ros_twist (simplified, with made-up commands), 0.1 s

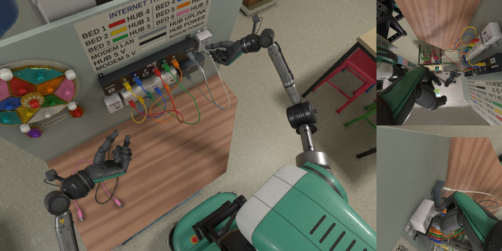R 695 -217 353, 58 81 -3, 2 -6 -100, 0, tips 17 39 123, 16 60 126, 7 45 62, -10 43 55, -22 42 51. L 506 239 441, 50 -80 33, 29 51 81, 17, tips 15 -25 125, 16 -69 125, 6 -43 74, -10 -40 66, -21 -39 60. Base. Camera 238 261 1099, 28 -29 -92, -55 -83 9

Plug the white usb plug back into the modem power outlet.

right_twist: {linear: {x: 0.000, y: 0.000, z: 0.000}, angular: {x: 0.00, y: 0.00, z: 0.00}}
right_gripper: {position: 0.000}
right_thumb: {thumb_x: 0.000, thumb_y: 0.000, thumb_z: 0.000}
right_index: {index_x: 0.000, index_y: 0.000, index_z: 0.000}
right_middle: {middle_x: 0.000, middle_y: 0.000, middle_z: 0.000}
right_ring: {ring_x: 0.000, ring_y: 0.000, ring_z: 0.000}
right_little: {little_x: 0.000, little_y: 0.000, little_z: 0.000}
left_twist: {linear: {x: 0.000, y: 0.000, z: 0.000}, angular: {x: 0.00, y: 0.00, z: 0.00}}
left_gripper: {position: 0.017}
left_thumb: {thumb_x: 0.000, thumb_y: 0.000, thumb_z: 0.000}
left_index: {index_x: 0.000, index_y: 0.000, index_z: 0.000}
left_middle: {middle_x: 0.000, middle_y: 0.000, middle_z: 0.000}
left_ring: {ring_x: 0.000, ring_y: 0.000, ring_z: 0.000}
left_little: {little_x: 0.000, little_y: 0.000, little_z: 0.000}
cmd_vel: {linear: {x: 0.000, y: 0.000}, angular: {z: 0.00}}
